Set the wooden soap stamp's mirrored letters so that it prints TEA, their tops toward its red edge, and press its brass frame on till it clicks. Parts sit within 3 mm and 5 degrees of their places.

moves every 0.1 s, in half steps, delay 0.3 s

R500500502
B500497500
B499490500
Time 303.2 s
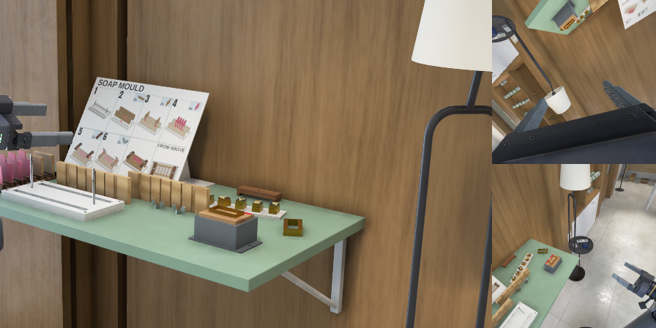C514 R421567574580508559444476579110e356499591

B499481500
B499471500
B498462500
B497454500
B497448500
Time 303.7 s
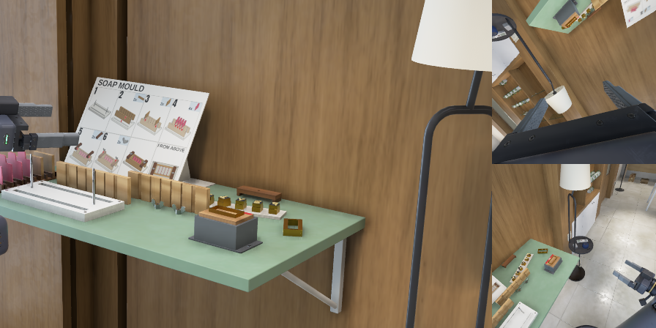C514 R427567571580508559444476579110e363499587

B497441499
B496436499
B496433500
B496431500
B496431500
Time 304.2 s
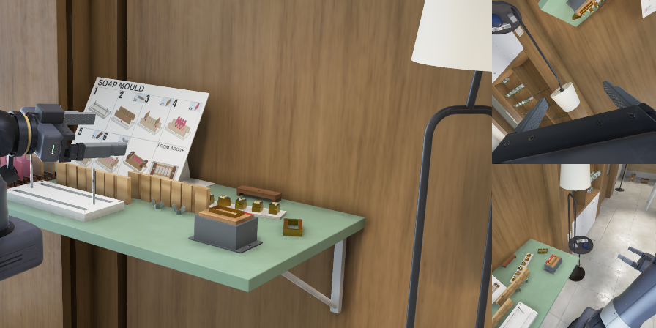C514 R452567554580508559444476579110e387499571

B496431500
B496434500
B497439500
B497445500
B497451499
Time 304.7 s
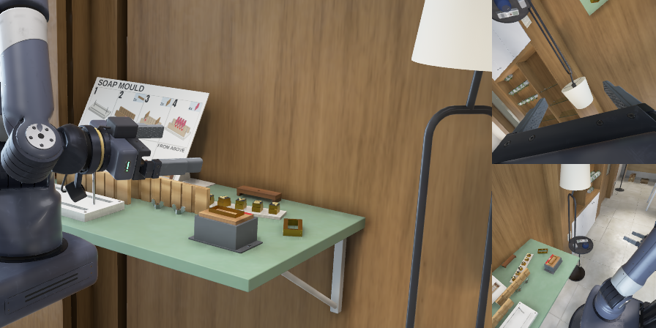C514 R483567533580508559444476579110e418499550

B497458499
B498466500
B499475500
B499484500
hold
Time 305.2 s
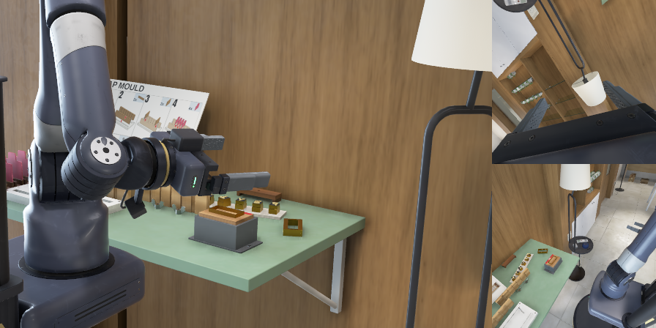C514 R504568519580508559444476579110e439499536

hold
hold
hold
R502500502500500500460
R505502510496496498460
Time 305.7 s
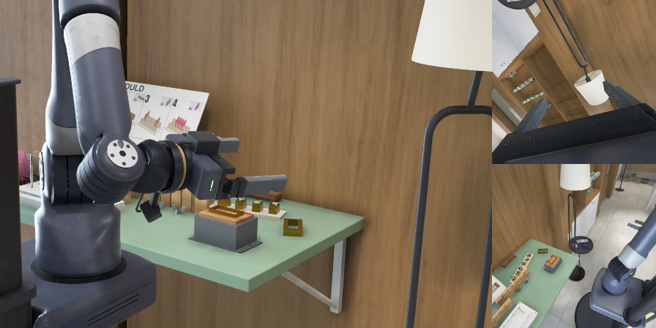C514 R507567517581508559444476579110e442499534

R511504521492492498460
R520510537484486495460
R525516555476478491460
R532520576471468487460
R535524592465460480462
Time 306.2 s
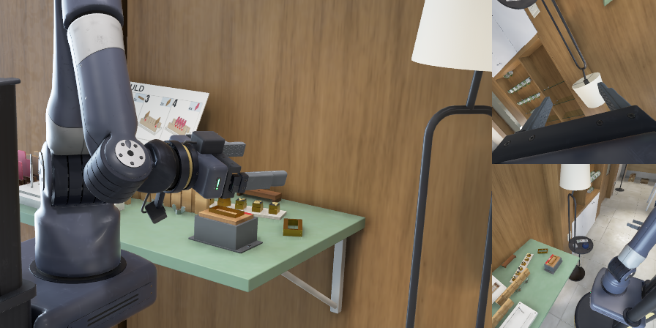C514 R510569523576511564437484576077e444499535

R533528604461456476500
R527530609461454472500
R519530609463452470500
R515530607466450468500
R509528601470450466500
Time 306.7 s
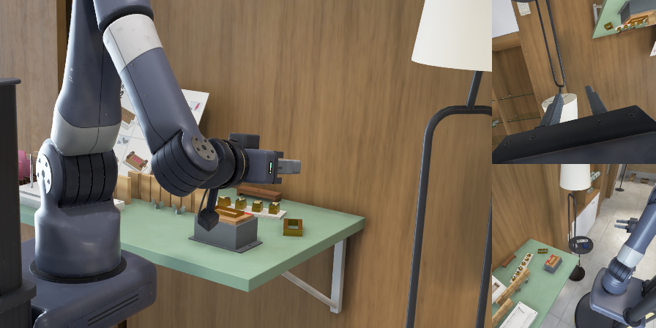C514 R518575546553521582416518550036e452499539

R503528598472450465500
R499526598474448461500
R497526594478448461500
R497526590480448461500
R495526590482448459500
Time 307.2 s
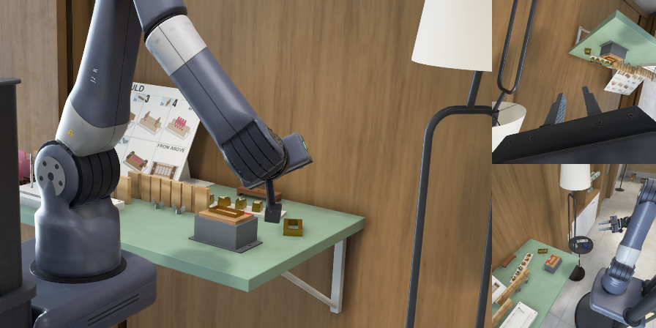C514 R521584576517536592418557493034e460499547

R494524588486448457500
R494524586490448459500
R494524586490448457500
R494522584494448458500
R494522588496446458500
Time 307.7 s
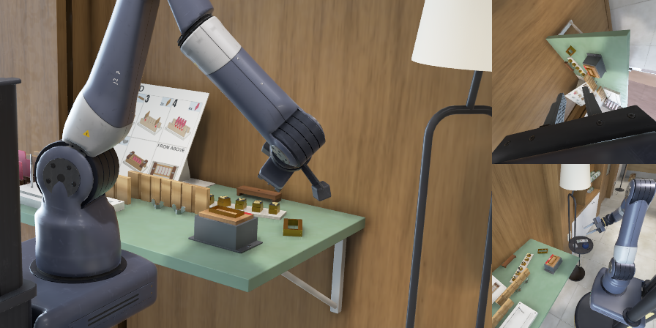C514 R520591600488548587458577452034e469501556

R496522588498446458500
R493520590500448458500
R493520590504448458500
R493520594506448458500
R491518596506448460500
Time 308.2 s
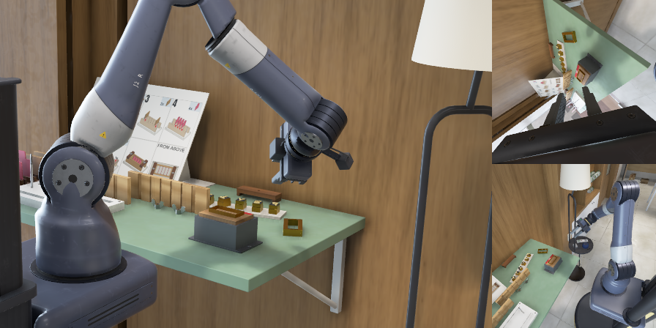C514 R518596622470558576513581443034e475505569

R489518602508446460500
R487520607510446460500
R484522611514446461500
R482522613514446461500
R476524615516448463500
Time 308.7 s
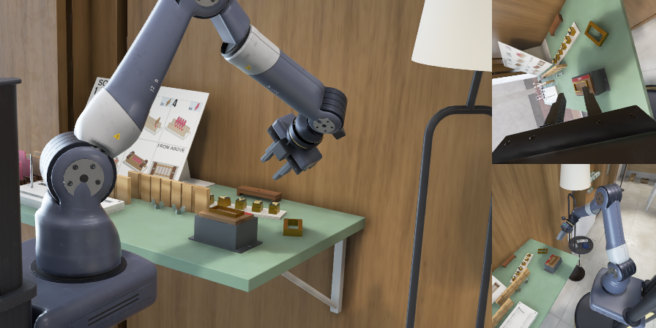C514 R516602649458567561565569469034e480510585

R470526619518450463500
R466530620520450465500
R460534620520450465500
R456540618520452467500
R450544614520454469500
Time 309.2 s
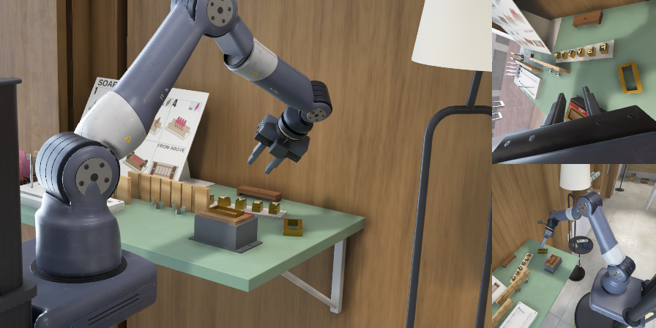C514 R509609681455574550589542518034e481521605

R449548604519460473500
R449548592519464477500
R456542574515470481500
R465536556513478485500
R478524535508488490500
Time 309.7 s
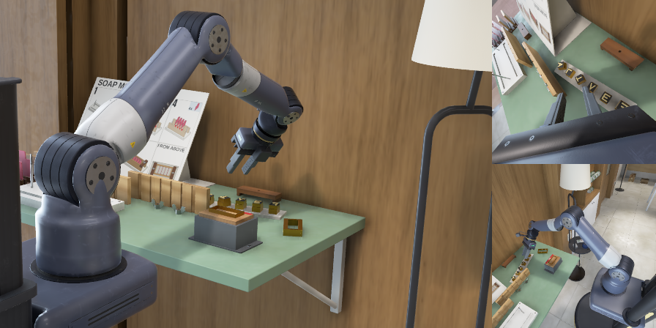C514 R496621711456578545580511559034e477536625

R487514517506492494500
R494504508
hold
hold
hold
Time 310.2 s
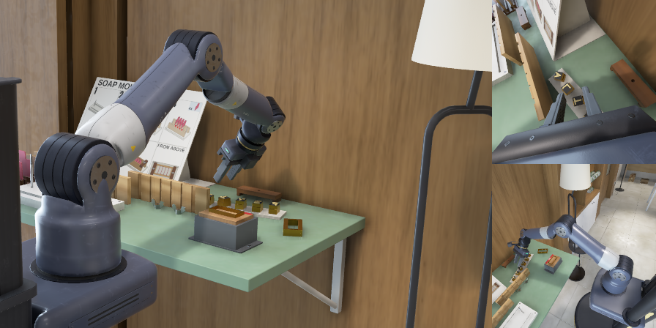C514 R490628721457579544572500569034e475542631

hold
hold
R500498496
hold
R500496496
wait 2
R500516496
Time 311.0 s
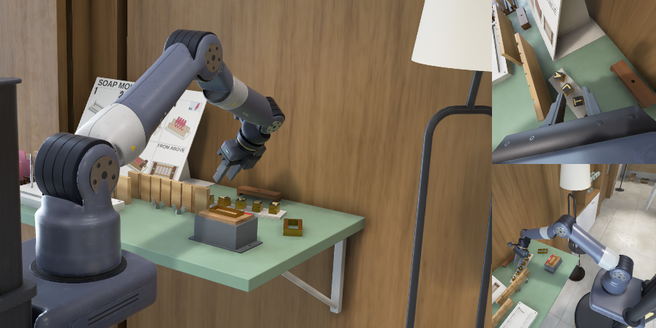C514 R490628721458579545572500569034e475542631

R500534494500502500500
R500546494
R500548496500502500500
R500536496
R500522496
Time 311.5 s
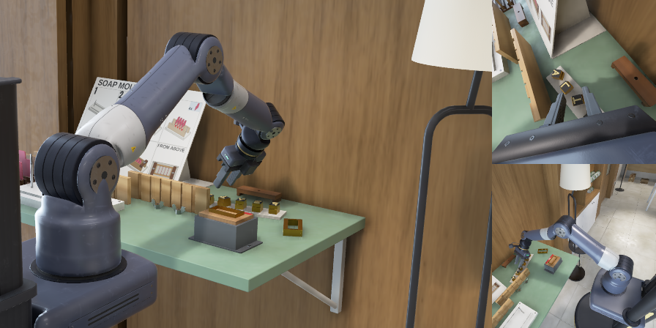C514 R490634720458579545573500568034e476545632

R500508498
hold
hold
R500500498500500500466
hold
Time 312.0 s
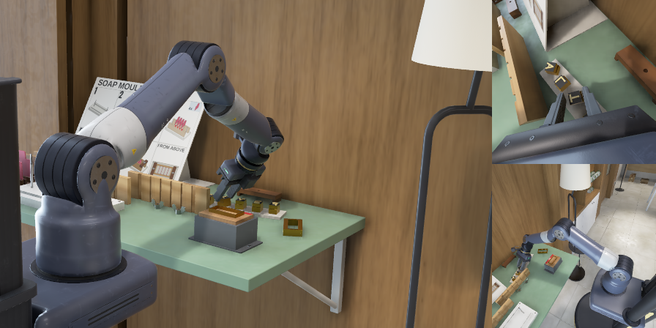C514 R490640720458579545573500568034e477548633

hold
hold
hold
hold
hold
hold
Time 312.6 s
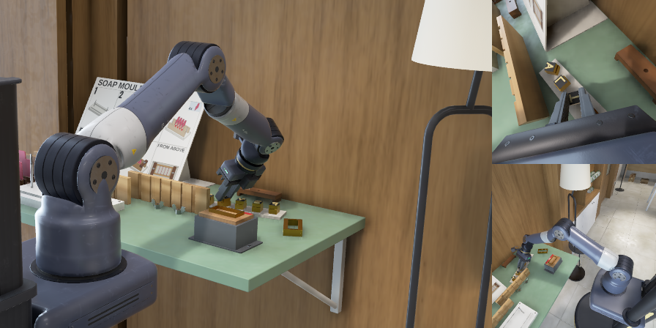C514 R490640720458579545573500568021e477548633

R500474498
R500450496500504500500
R501440490496522498500
R503444484494540496500
R503462476492554494500
R506482468490564494500
R508492464490568496500
R510492462490568498500
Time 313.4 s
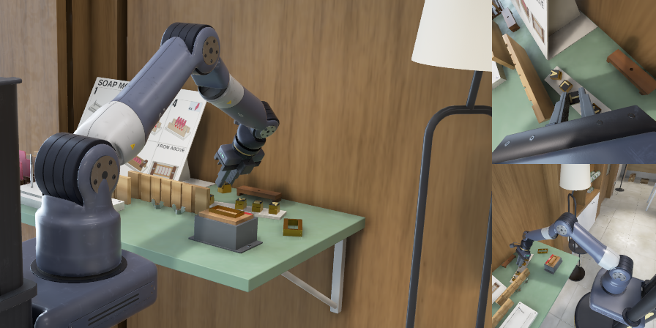C514 R491628718470581550586500551021e470533627

R508492460492566500500
R508490458494566500500
R508490456496562500500
R508490458498558500500
R508492456498556500500
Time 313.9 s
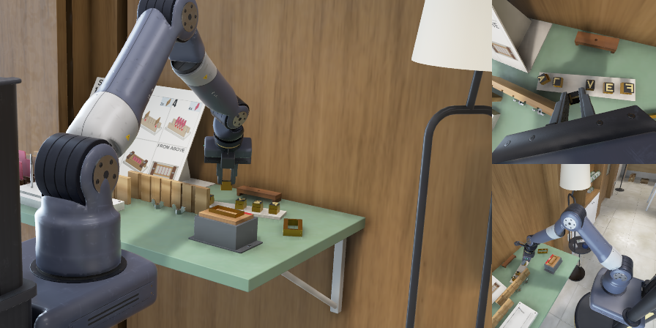C514 R493626708504586551600500491021e460520620

R510492454498558502500
R510490450500560500500
R509490444500564498500
R509488438500570498500
R511488436502570498500
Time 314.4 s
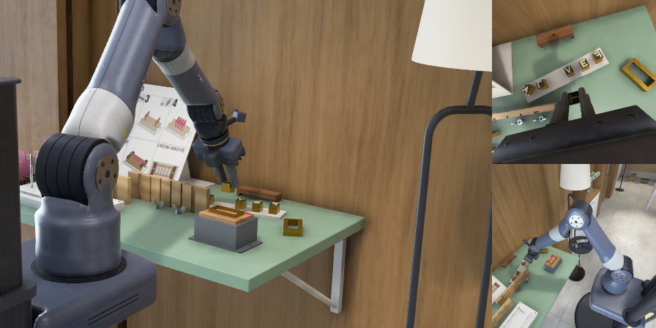C514 R495625697529587540581500441021e454515617

R509488432502570496500
R510488430500570494500
R508488428500572494500
R508488426500572492500
R506488426499568490500
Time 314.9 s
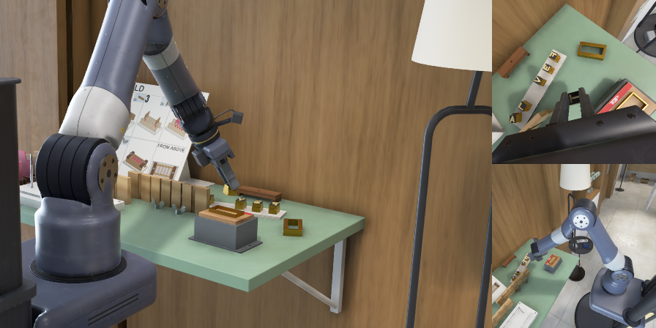C514 R498622679551585513524500403021e449512615

R506488424499570490500
R506488428496568492500
R505494438496556494500
R502502452496542494500
R499504474498522496500
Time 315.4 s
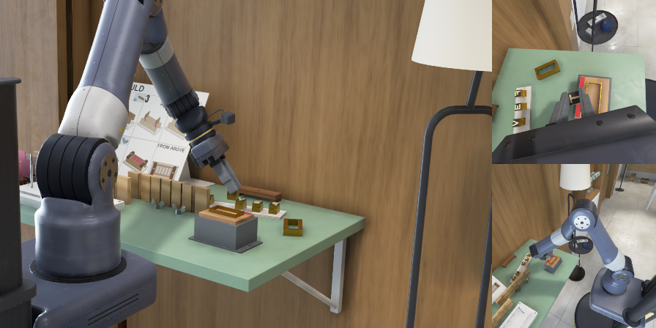C514 R499619660555581478462500408021e449512615

R501500490498508500500
R500498498
hold
R500500498
R500508498
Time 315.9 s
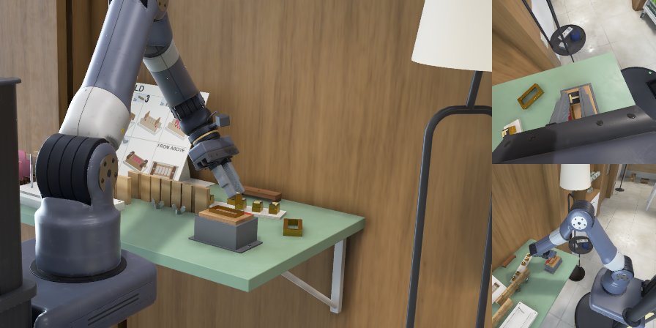C514 R500619653551579465444500417021e450514617

R500518498502502498500
R500520498
R500518498
R502516498
R502514498
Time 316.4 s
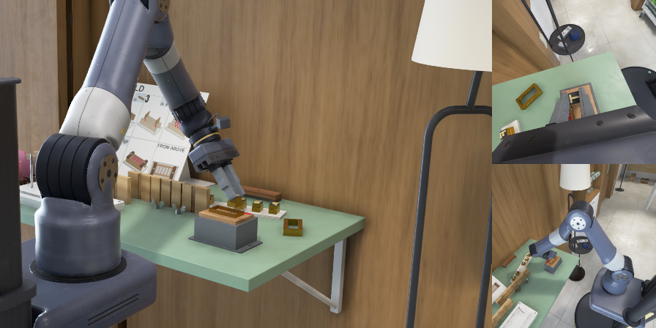C514 R500622653551579465443501418021e451515618

R502510496
R502506496
hold
R500502498
hold
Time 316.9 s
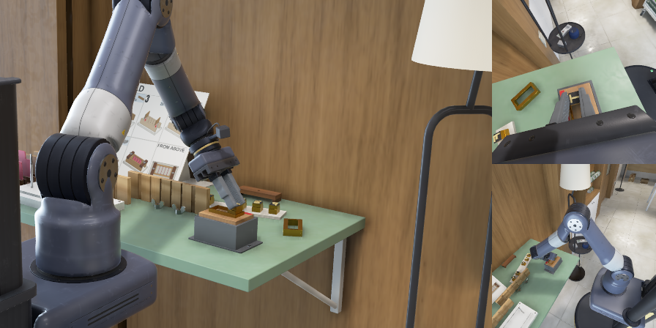C514 R500626653551579466443501418021e452517620

hold
R500504498500500500511
hold
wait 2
R502486498
R502466500
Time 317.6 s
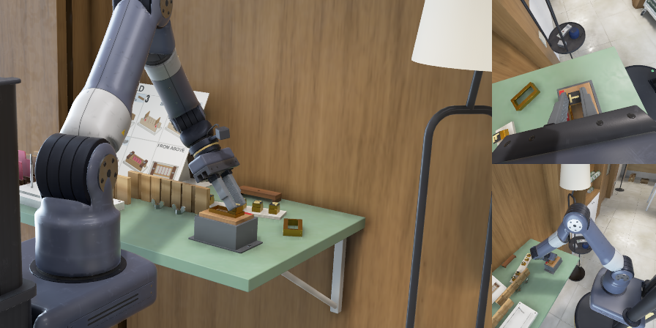C514 R500626653552578466443501418032e452517621

R507464526502496500500
R516486571500490502500
R525508607498484500500
R528522622500480500500
R530526628500478500503
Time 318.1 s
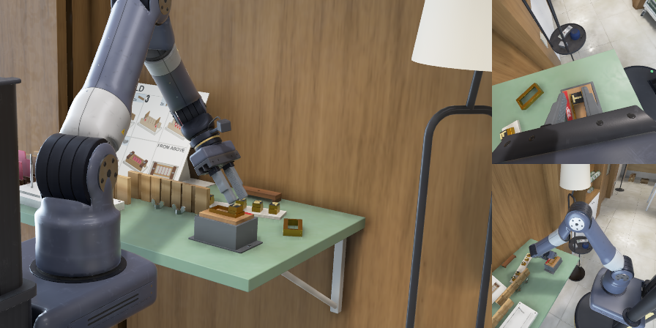C514 R501621658552579467445501416032e452517621

R532526628500480500500
R530526626500480500500
R526524615502480500500
R521522595502484500500
R517522565502488500500
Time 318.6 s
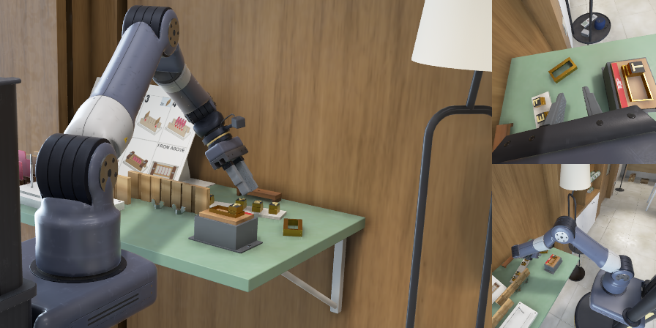C514 R509627691556579475460499408035e455539638

R510516535502492498500
hold
R500500502
hold
hold
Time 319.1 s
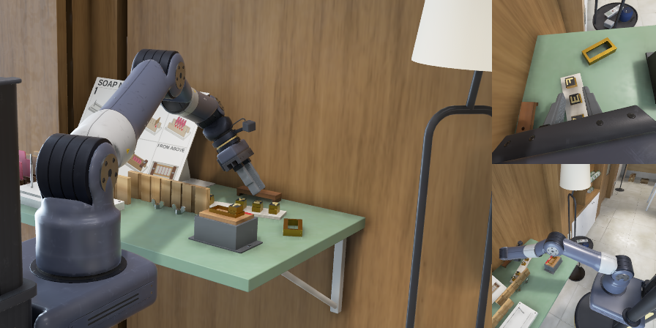C514 R513633710559579482471500404035e456555645

R502518498500502500500
R504534498500504500500
R504538498
R502524498
R500512496
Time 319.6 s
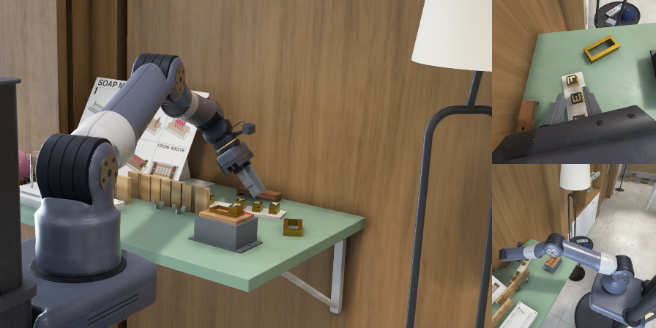C514 R514636710559579481469500405035e457558646

hold
R500500498
R500498498500500500465
R500498498
hold
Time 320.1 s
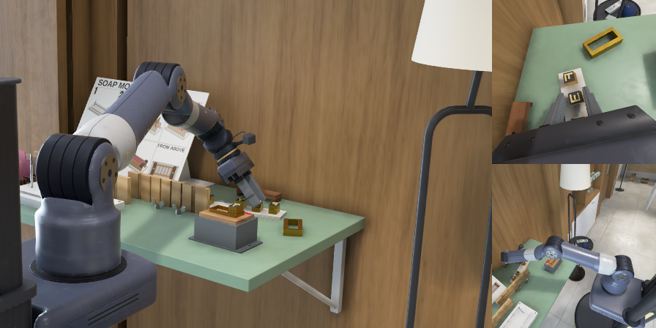C514 R514640710559579481469500405035e457560647

hold
hold
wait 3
R500478498
R500456496500498502500
R499438488502482504500
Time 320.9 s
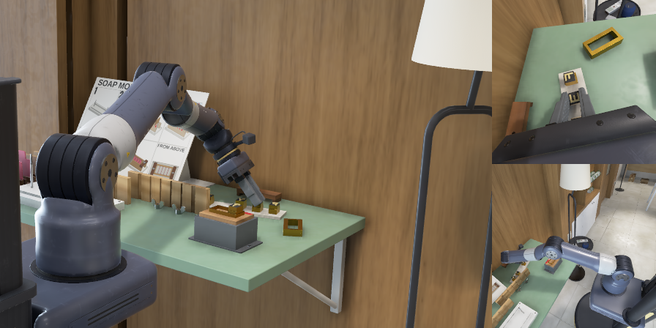C514 R514640710559579481469500405021e457561647

R495436478502466506500
R492450468502450508500
R488472461499440512500
R486482457499436512500
R484484459499438510500
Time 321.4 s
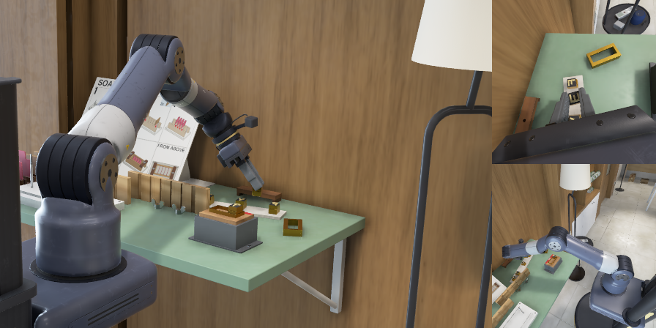C514 R513627707558581495492500400021e456540638

R486484461498438508500
R484484461496436506500
R484484461498436506500
R482482459498436504500
R484484461498440502500
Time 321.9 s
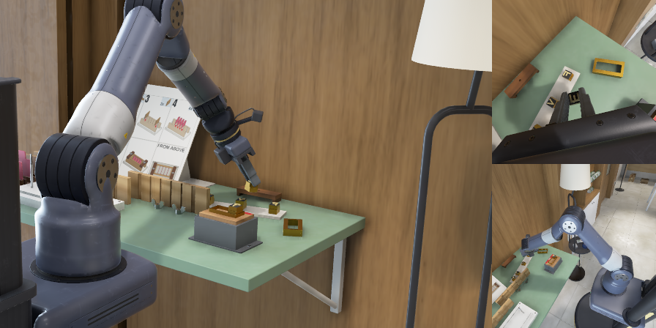C514 R509623696545586525550499413021e457519621

R486486465498444502500
R486486467498446502500
R486486465498446500500
R484486465500446500500
R482486463502444500500
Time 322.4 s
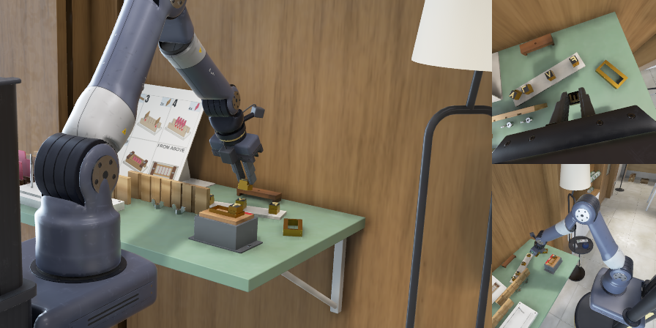C514 R504619687524587543588500452021e459511608

R480484461504438500500
R480482459504434500500
R480484457506434500500
R482484455508434500500
R482482455508434502500
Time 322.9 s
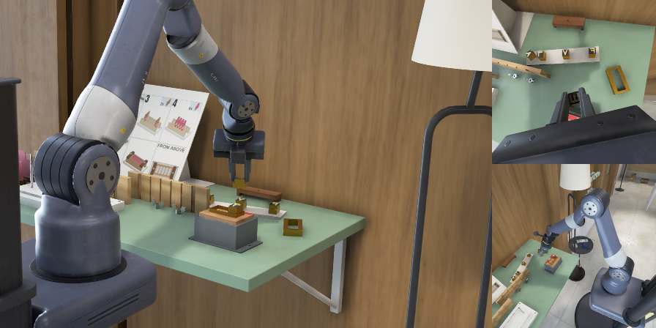C514 R500616677498586551600500505021e462507599

R482482455508434504500
R482486453508436504500
R484498453508438506500
R484512457508440508500
R489528471506460506500
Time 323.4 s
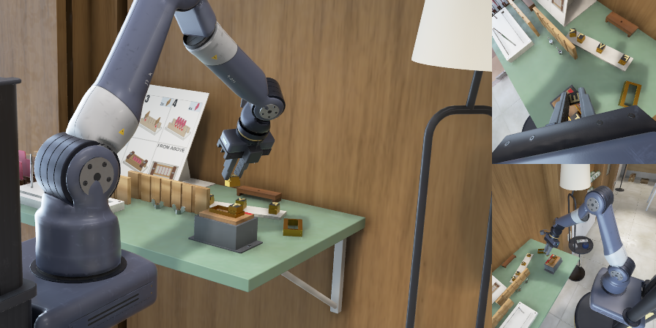C514 R494611664463581545576499565021e468507595

R495538486502480502500
R496528494
hold
R500498498
hold
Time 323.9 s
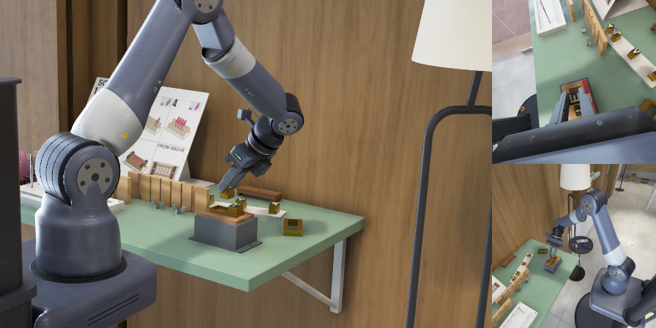C514 R493618659449579536557499582021e476513599

R500500498
R498508498
R496516498500498502500
R498522498
R500522498
R500518498
